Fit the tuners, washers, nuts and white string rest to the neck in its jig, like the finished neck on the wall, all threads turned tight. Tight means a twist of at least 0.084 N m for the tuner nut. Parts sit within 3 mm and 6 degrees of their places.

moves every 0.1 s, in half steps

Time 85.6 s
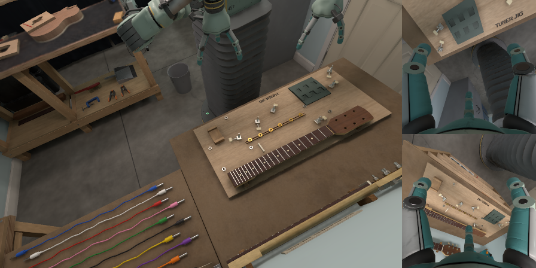C557 R501611405500600501588500548142t500418647i571541647m429541647e436579401 L594624424500600500412500452142t500582647i571459647m429459647e638571479

R500498504 L500498504t500499500i499501500m501501500
L500506504t500491500i492505500m508505500
L500520504t500488500i490506500m510506500
L502526502t500489500i490505500m510505500
L502518502t500492500i491505500m509505500
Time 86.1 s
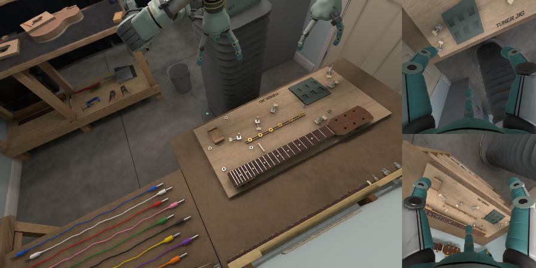C557 R500611405500600501588500548142t500418647i571541647m429541647e436579401 L594627424500600500412500452125t500571647i561465647m439465647e638572479

R502496502 Lt500494500i490505500m510505500
Lt500495500i490506500m510506500
Lt500495500i491506500m509506500
Lt500493500i490506500m510506500
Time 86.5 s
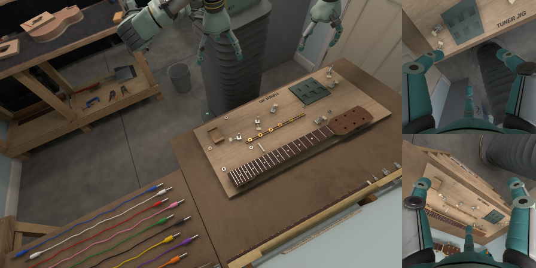C557 R501611405500600501588500548142t500418647i571541647m429541647e436579401 L594628424500600500412500452104t500563647i550471647m450471647e638573479

Lt500492500i490506500m510506500
Lt500492500i490506500m510506500
L502496506t500492500i490506500m510506500
Lt500492500i489506500m511506500
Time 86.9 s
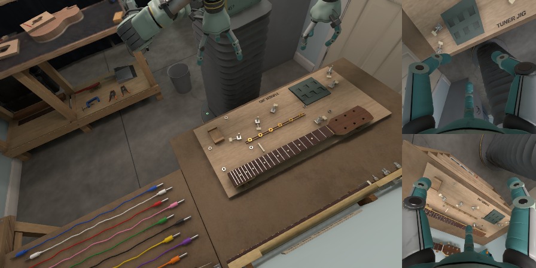C557 R501611405500600501588500548142t500418647i571541647m429541647e436579401 L594628424500600500412500452080t500554647i539478647m461478647e638573479

Lt500491500i489506500m511506500
Lt500489500i489506500m511506500
Lt500488500i489506500m511506500
Lt500488500i489506500m511506500
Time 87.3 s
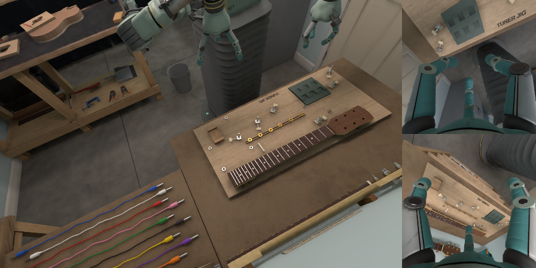C557 R501611405500600501588500548142t500418647i571541647m429541647e436579401 L595628424500600500412500452052t500541647i526485647m474485647e638573479

Lt500487500i489506500m511506500
Lt500487499i495503499m505503499 B501497500
Lt500487499i496503499m504503499 B503491501
Lt500495500i497502499m503502499 B505481502
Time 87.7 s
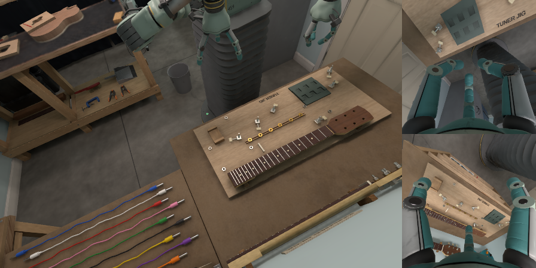C557 R500611405500600500588500548142t500418647i571541647m429541647e435579400 L594628424500600500412500452028t500526646i517490646m483490647e637573478

Lt500493497i486508494m514508494 B508470503
Lt500497500i499500500m501500500 B510461503
Lt500496500 B513453504
Lt500499502 B515446504
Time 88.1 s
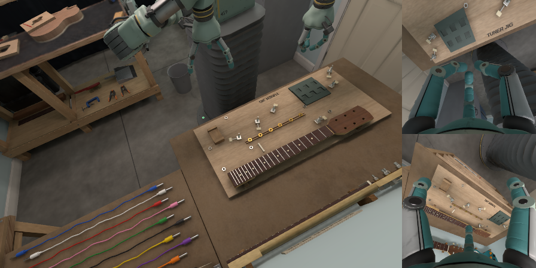C557 R490611394500600501587500549142t500418647i571541647m429541647e425579389 L584628413500600500413500451017t500520646i512493645m488493645e627573468

Lt500497499i496503498m504503498 B516441505
Lt500487493i482511489m518511489 B517438505
Lt500499500i502499501m498499501 B518435505
B518434505
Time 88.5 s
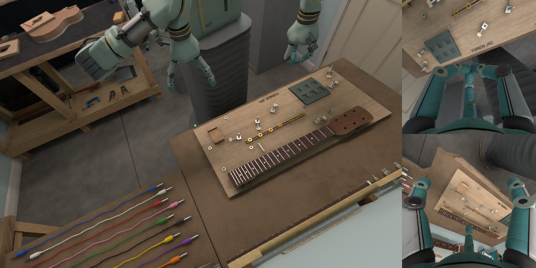C557 R473611375500600501586500550142t500418647i571541647m429541647e408579369 L567628396500600500414500450001t500512643i507498642m493498642e609573452

B517436506
B517439506
B516442505
B514448504
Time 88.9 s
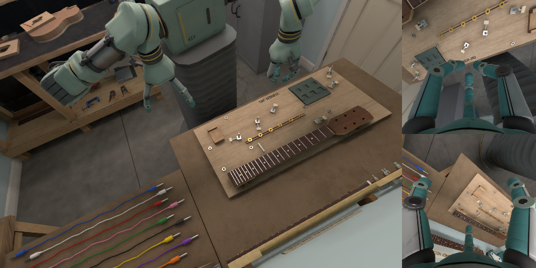C557 R456611356500600501586499552142t500418647i571541647m429541647e392579349 L549628378500600500414500448020t500518646i516491647m484491647e591573435

B512456504
B510464503
B507473502
B504482501
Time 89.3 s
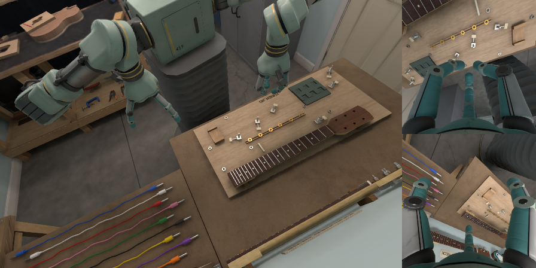C557 R446611344500600501585499553142t500418647i571541647m429541647e382578336 L539628367500600500415500447020t500518646i516491647m484491647e581573425

hold
hold
hold
hold
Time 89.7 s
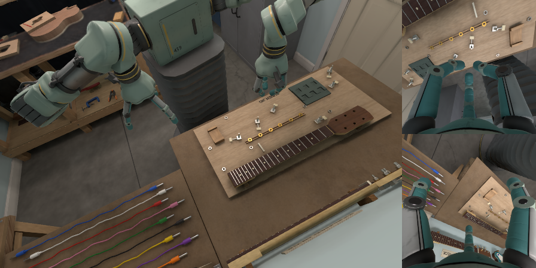C557 R445611343500600500585500553142t500418647i571541647m429541647e381578335 L538628367500600500415500447020t500518646i516491647m484491647e579573424

L496498500
hold
hold
hold
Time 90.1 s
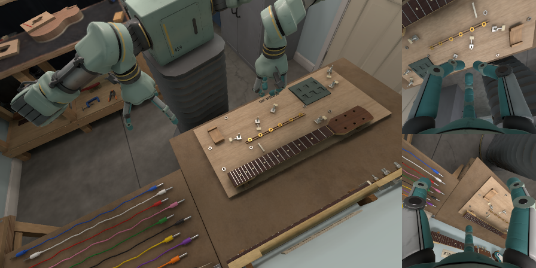C557 R445611343500600501585500553142t500418647i571541647m429541647e380579335 L537628366500600500415500448020t500518646i516491647m484491647e579573423

hold
hold
R491512490 L486520495500508500500t500498500i497502499m503502499
R475530471 L469544484500516500500t500494498i492505496m508505496
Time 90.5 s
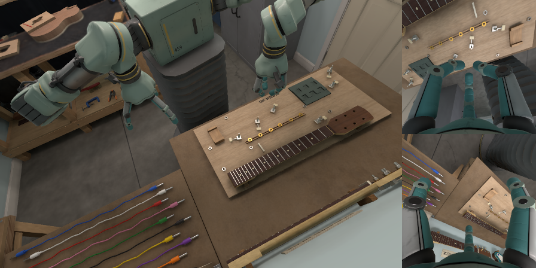C557 R445612343500600501585500553142t500418647i571541647m429541647e380579335 L537628366500600500415500448020t500517646i515491647m485491647e578573423

R457552446 L445576471500526500500t500498499i497502498m503502498
R445564431 L434592463498532500500t500501501i502499501m498499501
R440574425 L426604458498536500500
R438576423 L426606458498536500500t500502501i503498502m497498502
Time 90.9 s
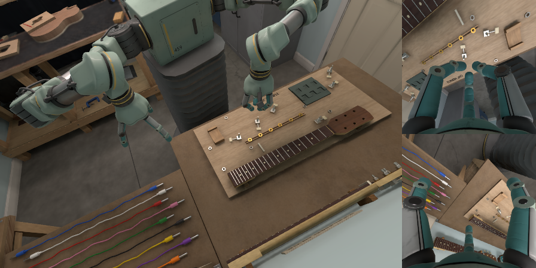C557 R436622332500600501585499553142t500418647i571541647m429541647e370585339 L527643360500600500407500463016t500516646i514492646m486492646e573582414

R440576423 L428604462500536500500
R442574425 L436596467500532502500
R444570429 L449578475498526502500
R449564435 L465556482498518502500
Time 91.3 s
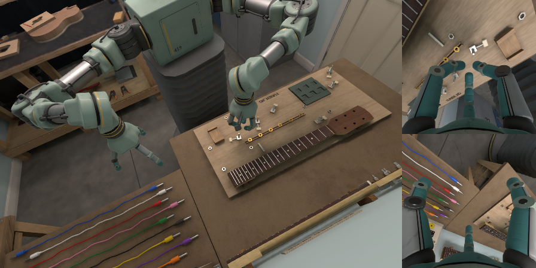C557 R426635318500600501585499553142t500418647i571541647m429541647e362591344 L515660353500600501402500482018t500517646i515492646m485492646e564592404

R461550450496500500500 L482530493498510500500
R474536467 L492512498
R487518485
hold
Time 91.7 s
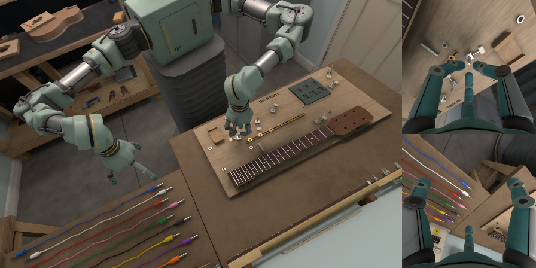C557 R420643311500600500585500553142t500418647i571541647m429541647e359594346 L513664352500600500401500487018t500517646i515492646m485492646e562595402

R500500502 L502498504
hold
hold
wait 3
R502494504
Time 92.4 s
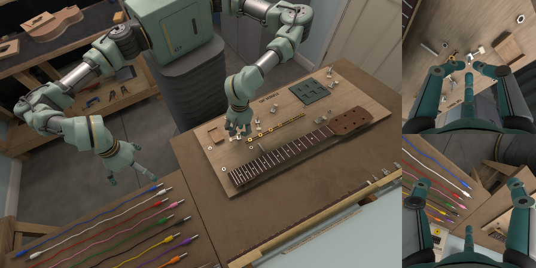C557 R420644311500600500585500553142t500418647i571541647m429541647e359594346 L513664352500600500401500487018t500517646i515492646m485492646e562595402

R502492506
hold
hold
hold
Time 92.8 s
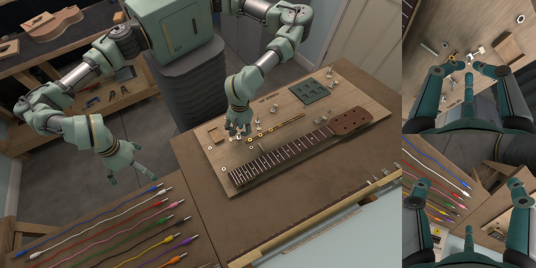C557 R420643311500600500585500553142t500418647i571541647m429541647e359594346 L513664352500600500401500487018t500517646i515492646m485492646e562595402

L500508500500508500500
L500520498500514500500
L498530498500514500500
L500532502
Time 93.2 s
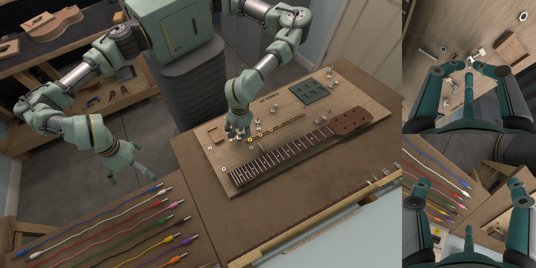C557 R420643311500600500585500553142t500418647i571541647m429541647e359594346 L513668351500600500400500493018t500517646i515492646m485492646e561596402

L500528502
L500522504
L500512504
L500506504t500496500i497502500m503502500
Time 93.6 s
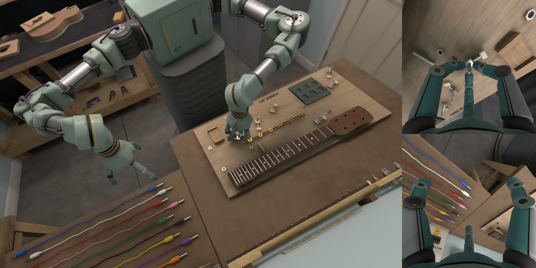C557 R420643311500600500585500553142t500418647i571541647m429541647e359594346 L513672351500600500400500493018t500517646i515492646m485492646e561599402

Lt500495500i496502500m504502500
Li496502500m504502500
Lt500495500i496502500m504502500
Lt500495500i496502500m504502500
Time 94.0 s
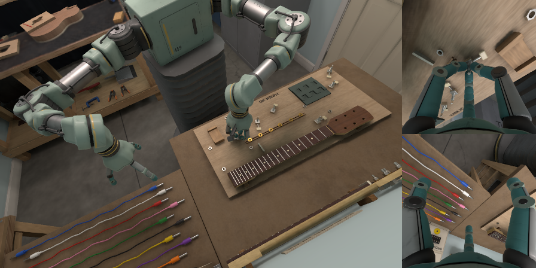C557 R420643311500600500585500553142t500418647i571541647m429541647e359594346 L513672351500600500400500493007t500511647i510494647m490494647e561600402

Lt500495500i496503500m504503500
Lt500501500i499500500m503502500
Lt500497498i495503497m505503497
Lt500493496i491505494m508505494
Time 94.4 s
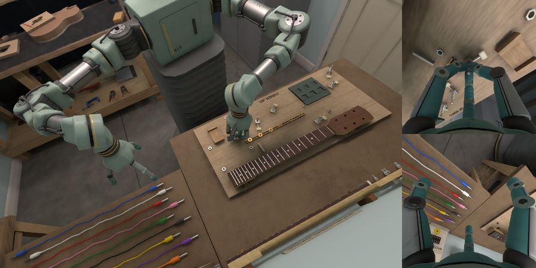C557 R420643311500600500585500553142t500418647i571541647m429541647e359594346 L513672351500600500400500493004t500510647i509495647m491495647e561599402

Lt500492496
hold
Li493505496m508503496
hold
